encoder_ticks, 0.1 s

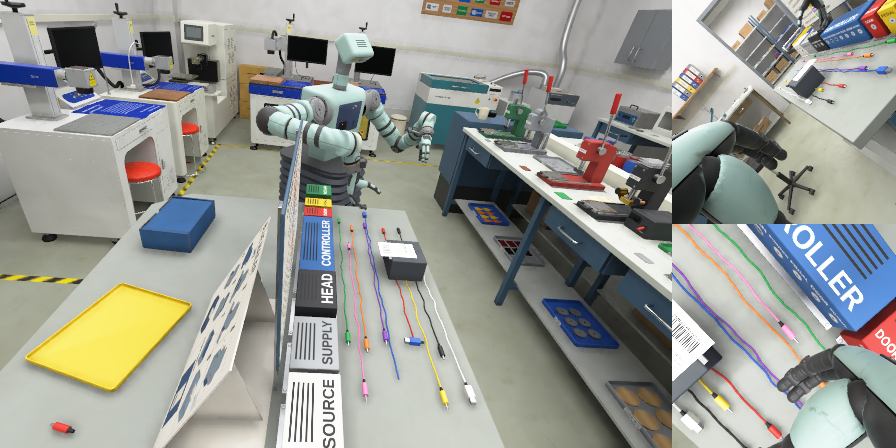R joints 34 94 -29 97 -98 81 -48, 488 -441 1037, 67 52 -53, -43 -31 -85, 56, tips 13 4 105, 18 73 106, 3 73 105. L joints 29 34 -5 125 96 -99 19, 433 134 1021, 14 -24 -96, -51 82 -28, 76, tips 12 5 104, 18 -83 106, 4 -84 105. Torso joints 275. Base. Camera 944 -1381 1538, -45 73 -51, 81 57 11
2431,3123,1721,3148,933,2970,1497,56,13,4,105,18,73,106,3,73,105,2377,2438,1988,3473,3145,918,2270,76,12,5,104,18,-83,106,4,-84,105,275,0,0,2048

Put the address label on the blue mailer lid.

2494,3044,1672,3001,885,3003,1399,39,13,14,105,18,62,106,3,62,105,2375,2438,1989,3476,3145,918,2271,76,12,5,104,17,-83,106,4,-83,105,275,0,0,2048
